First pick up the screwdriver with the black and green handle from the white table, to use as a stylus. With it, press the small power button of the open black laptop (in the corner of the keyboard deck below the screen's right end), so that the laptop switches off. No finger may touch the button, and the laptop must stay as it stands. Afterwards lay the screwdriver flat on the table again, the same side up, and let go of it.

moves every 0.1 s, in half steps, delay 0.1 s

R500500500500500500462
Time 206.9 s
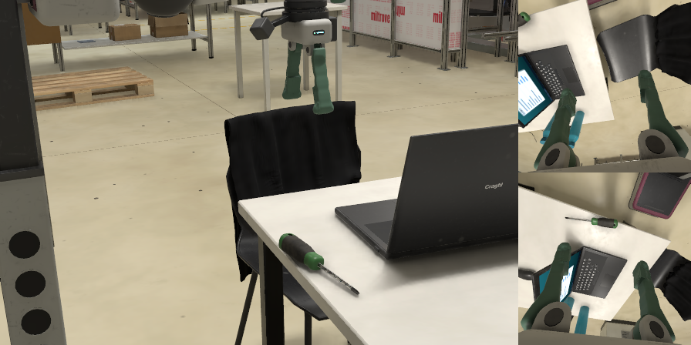C518 R514561519500600500464500593100e468511478 L530530614500600500464500593100e475490636

R500506500500504500500
R500514497500512500500
R500526494502520501500
R500536494503528500500
R500540494501534498500
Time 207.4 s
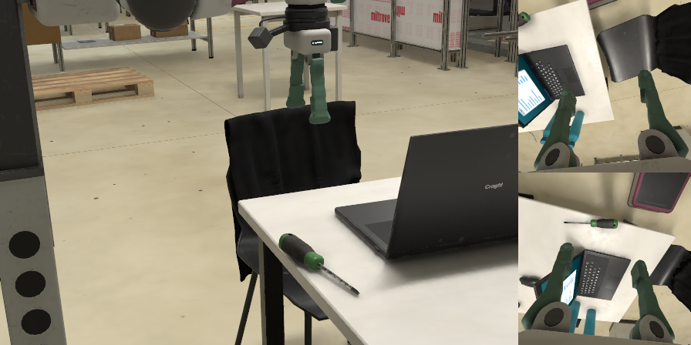C518 R514566519499600501475499597090e467515478 L530530614500600500464500593100e475490636

R500542494501534498500
R501542496503534500500 L499500502
R500542494502534501500
R498542496500536500500
R497540497500536500500
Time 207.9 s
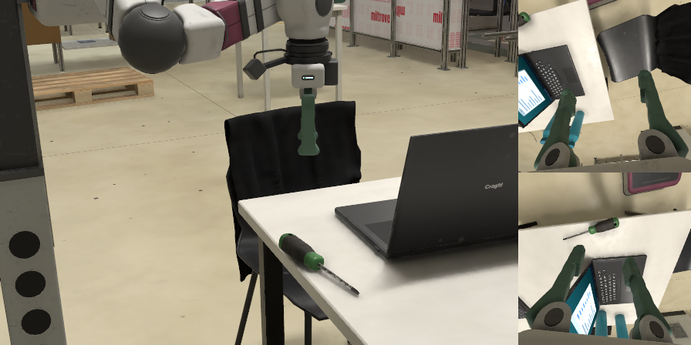C518 R514578517500600503508497600062e462529482 L530530614500600500464500593100e475490636

R497540497500534500500
R497540497500534500500
R496540499500534500500
R496540502500534500500
R496540502500536500500
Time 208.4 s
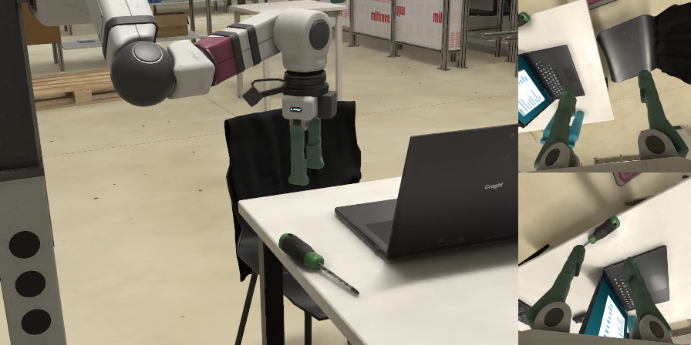C518 R513589516500600503541497591062e458541488 L530530614500600500464500593100e475490636

R493540502499536502500
R493540502499534502500
R493540505497534500500
R492540506497534500500
R493538508497534500500
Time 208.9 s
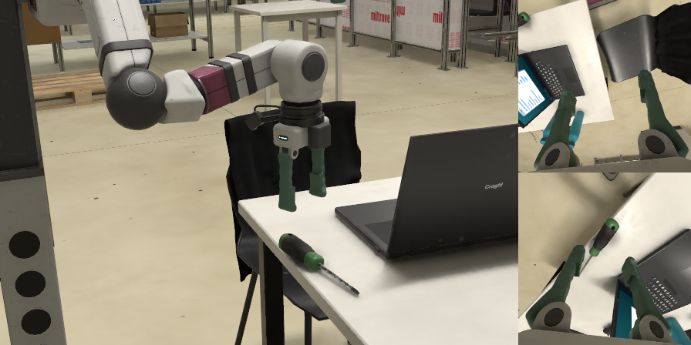C518 R512601517500600502569498572062e453552497 L530530614500600500464500593100e475490636

R493536508497532500500
R495530506497526500500
R495522503497520500500
R496514505500514500500
R497508503500506500500
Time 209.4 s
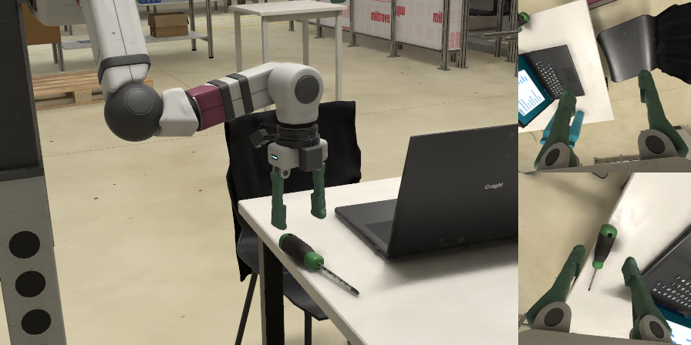C518 R510609519500600500585500552062e450558505 L530530615500600500464500593100e475490636

hold
R500500500
R500500500500500500500
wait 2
R500522500
R498544499500502500488
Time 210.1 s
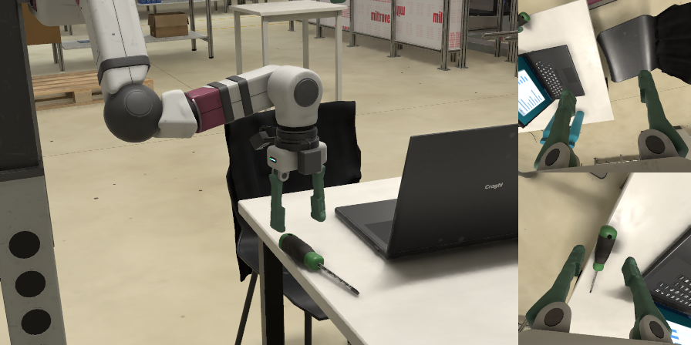C518 R510611519500600500586500551062e450559506 L529530614500600500464500593100e475490636

R500552497
R501550498
R500540500
R498526499
R499512502
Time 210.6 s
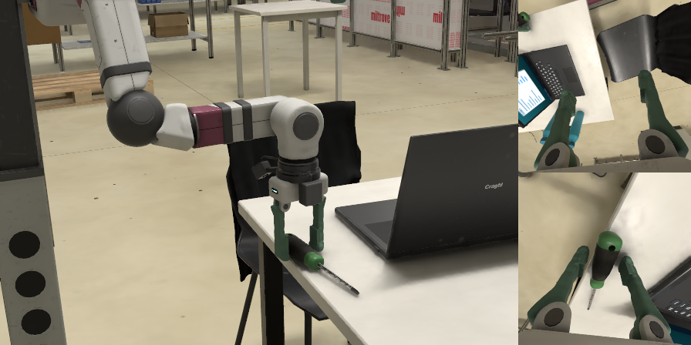C518 R510624519499600500587500550050e449562512 L530531614500600500464500593100e475490636

hold
hold
R500500500498500499460
R498500499498500499460
R498500499500500500460
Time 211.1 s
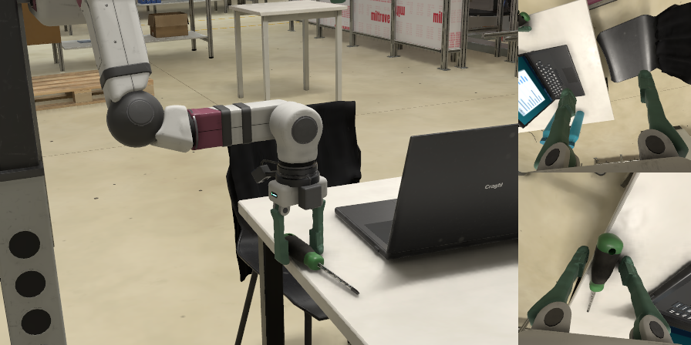C518 R510624519500600499587500550050e449563513 L530531614500600500464500593100e475490636

hold
R500500500500500500460
R500498500500500500462
hold
hold
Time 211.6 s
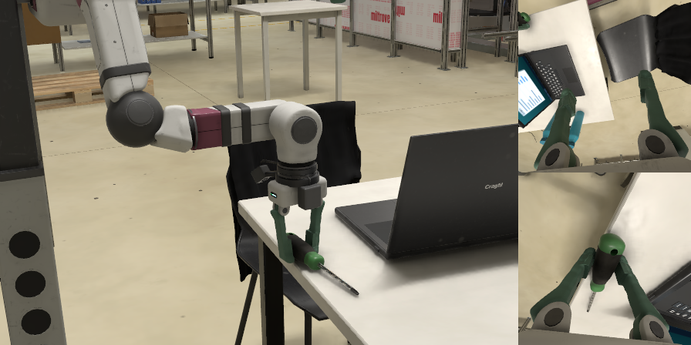C518 R510624519500600500587500550030e449563513 L530530614500600500464500593100e475490636

R499500502
hold
hold
hold
R501482498500498500500
R500462497500494500500
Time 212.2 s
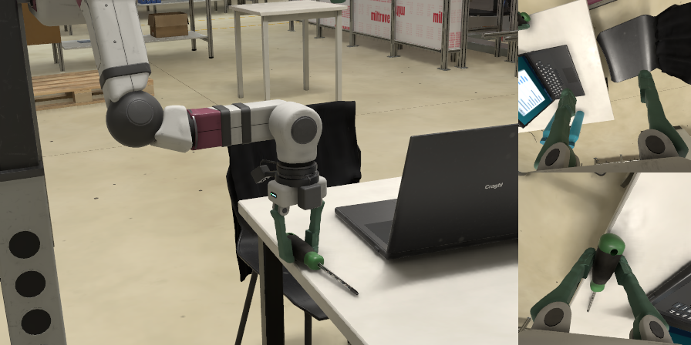C518 R510624519500600500587500550029e449563513 L530530614500600500464500593100e475490636

R491454495500484500500
R482458493500474503500
R481470489500468503500
R478484486500464503500
R471492485499464504500
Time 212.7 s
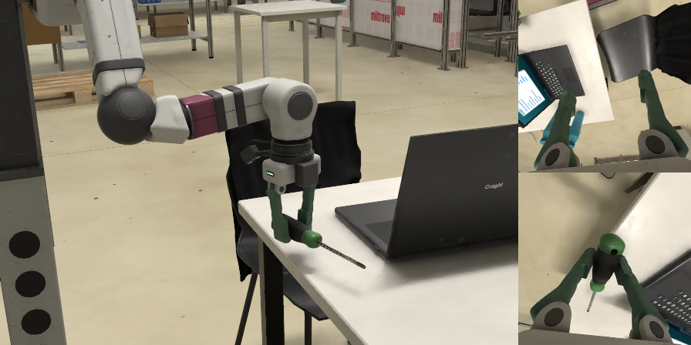C518 R507614517499600500576501565029e447559506 L529530614500600500464500593100e475490636

R466496481497464503500
R460496479499462504500
R459494477499464504500
R465492480499464504500
R475492486500464506500
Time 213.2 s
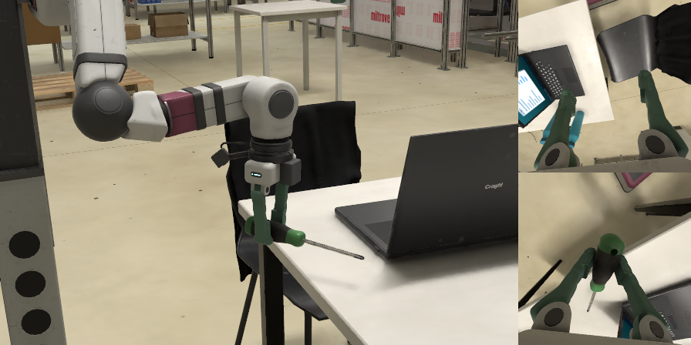C518 R497613511496600498548504588029e439556499 L530531614500600500464500593100e475490636

R487492491502464507500
R495494496502464507500
R503494500503464508500
R507496501505464507500
R510500504503466505500
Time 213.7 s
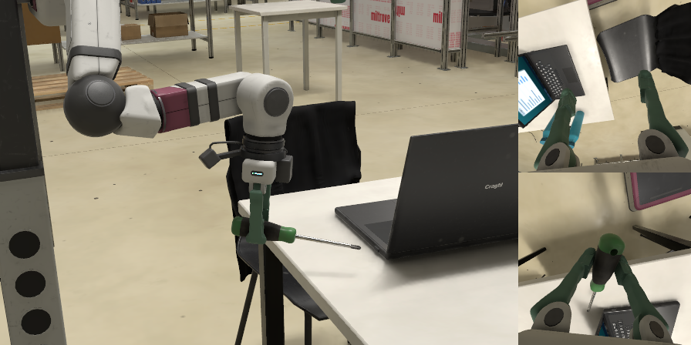C518 R494611509491600498514504599029e439553496 L530530614500600500464500593100e475490636

R515504505505466504500
R517512504505468504500
R519520506505474504500
R516522506503484503500
R510520506500492500500
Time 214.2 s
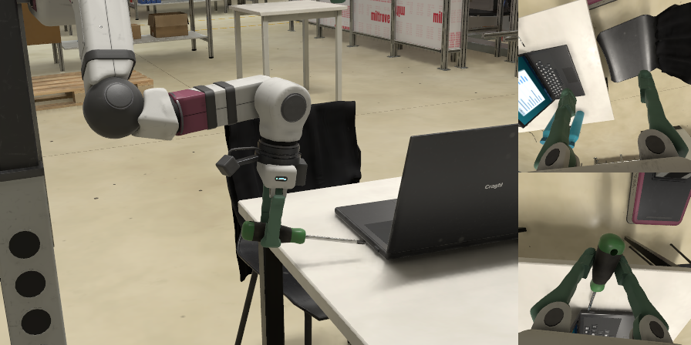C518 R498614510486599499483499599029e445556499 L529530614500600500464500593100e475490636

R505512504
R502504501
hold
hold
hold
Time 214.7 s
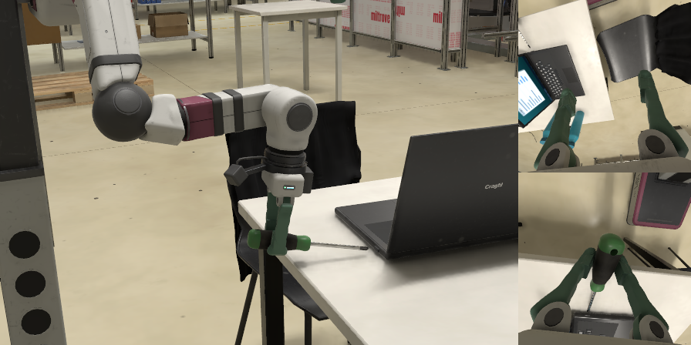C518 R500617511486599498479499598029e446558503 L529530614500600500464500593100e475490636

R502500501
R504502501
R506502502
R507502501
R509502502
R509502502
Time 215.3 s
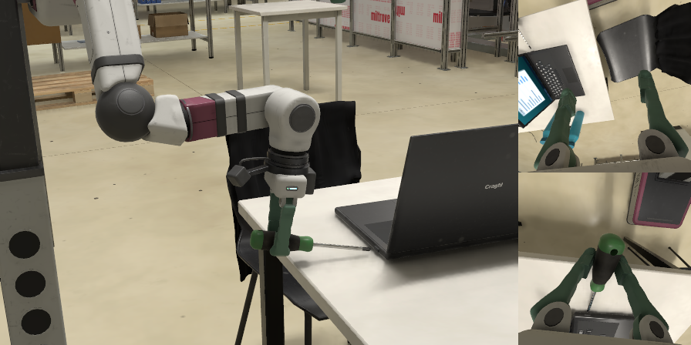C518 R501617511486599498479499598029e448558504 L530530614500600500464500593100e475490636

R509500502
R507498504
R506498502
R506500502
R506500502
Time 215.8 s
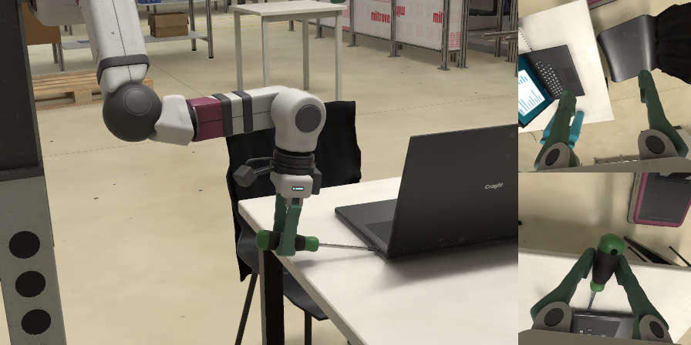C518 R503618512486599498479499598029e450558505 L530530614500600500464500593100e475490636

R506500502
hold
R502500501
R497500500
R493498499
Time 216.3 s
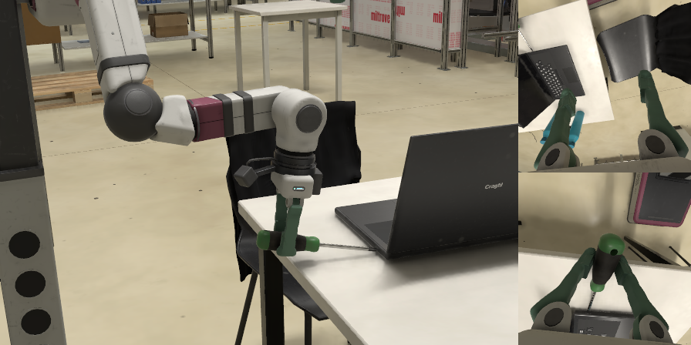C518 R503618512486599498480499598029e450558505 L529530614500600500464500593100e475490636

R491498498
R491500498
R496500499
hold
hold
R484488494
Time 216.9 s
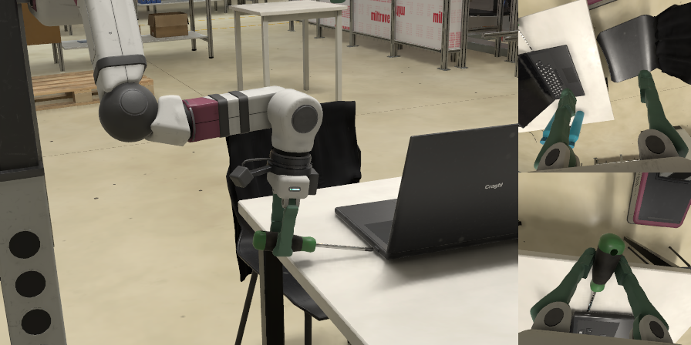C518 R502618512486599498479499598029e448558504 L529530615500600500464500593100e475490636

R465474488500502500500
R457462492500514500500 L497498500
R454456498498526499500
R462468501496530499500
R469486505497534500500
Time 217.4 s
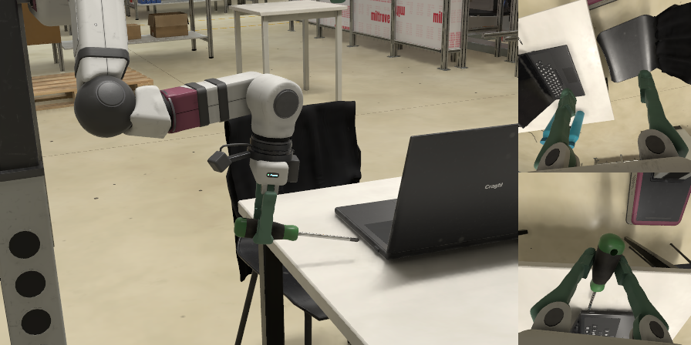C518 R493610510487599498490500599029e441553496 L529530614500600500464500593100e475490636

R479498506497536500500
R489502506496536499500
R501504508495534496500
R512506510497534495500
R526508512497536495500
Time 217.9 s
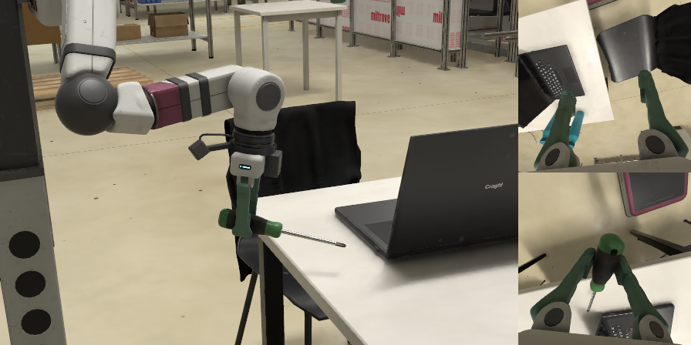C518 R489609512488599499523504597029e436553495 L530530615500600500464500593100e475490636

R542508513498534493500 L500500500
R554508517498534493500
R558506519498534493500
R555504516498534493500
R549502516498534493500
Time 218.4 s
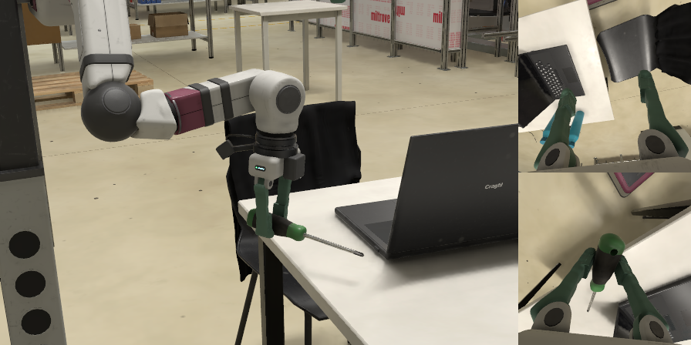C518 R501611516493600500554504584029e444557502 L530530614500600500464500593100e475490636

R542500515498534493500
R535502514498534493500
R531508511500534494500
R526518509500532494500
R518534507498524496500
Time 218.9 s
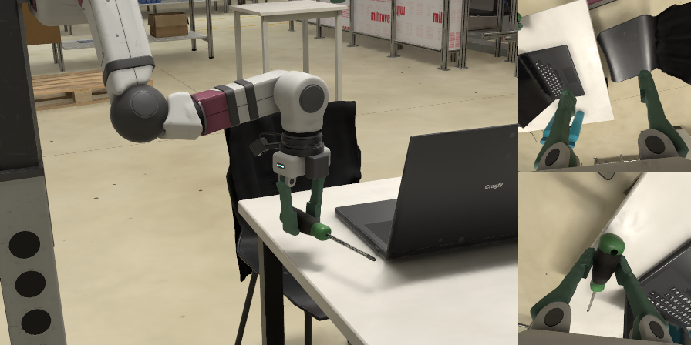C518 R512613519498600500579501561029e452560508 L529530615500600500464500593100e475490636

R509546505500514497500
R503540503500506497500
R500528500498502499500
R499518502
R500512500
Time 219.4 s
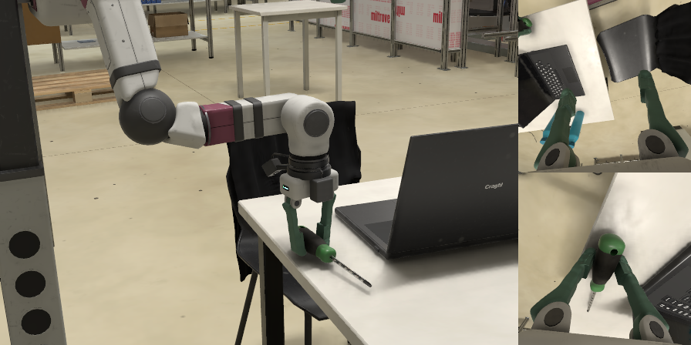C518 R515623521500600500586500550029e454562515 L530530614500600500464500593100e475490636

hold
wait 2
R498500499500500500519
hold
hold
R499500502
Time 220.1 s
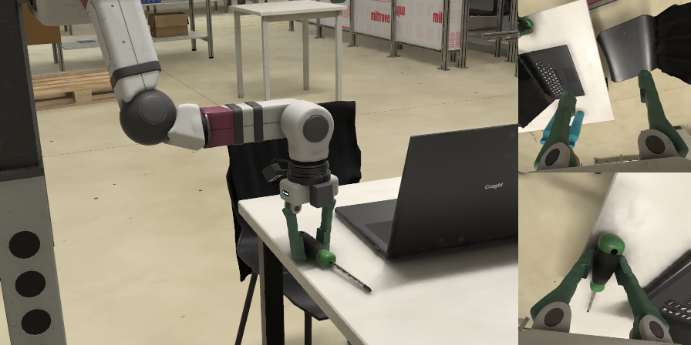C518 R515625520500600500586500550029e453563515 L529530615500600500464500593100e475490636

hold
hold
R500498500500500500514
R500480500
R501458498
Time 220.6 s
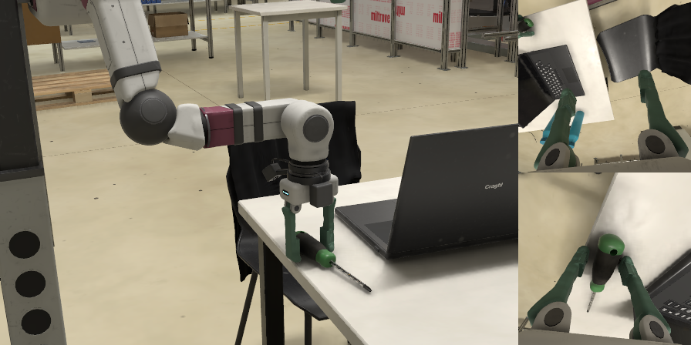C518 R515624521500600500586500550053e453563515 L530530615500600500464500593100e475490636

R503436500
R503422500502502501500
R500424500
R497434500500500500500
R497454500
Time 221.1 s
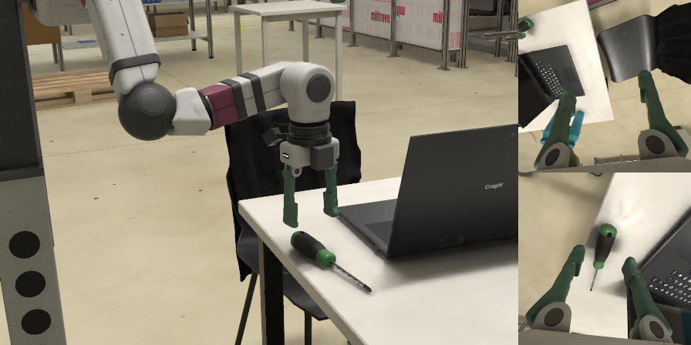C518 R515607521501600500587499550062e455558507 L529530614500600500464500593100e475490636

R497472500
R498486499500498503500
R500494500
R500498500500500500500
hold
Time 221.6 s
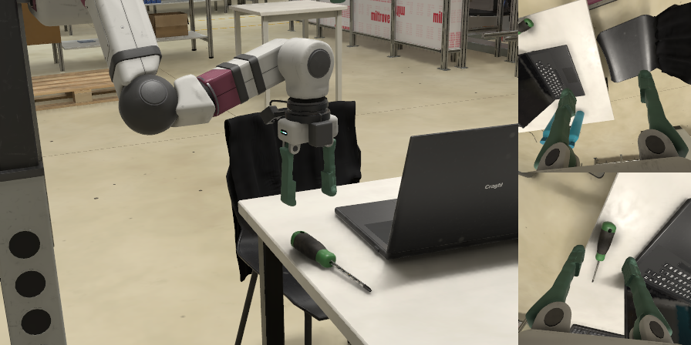C518 R515600521500600500586500551062e456555503 L529530614500600500464500593100e475490636

R500500500
hold
hold
hold
hold
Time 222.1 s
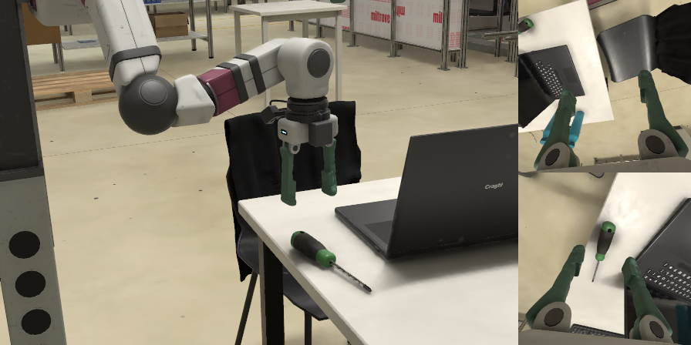C518 R515600521500600500586500550062e456555503 L529530615500600500464500593100e475490636

hold
hold
hold
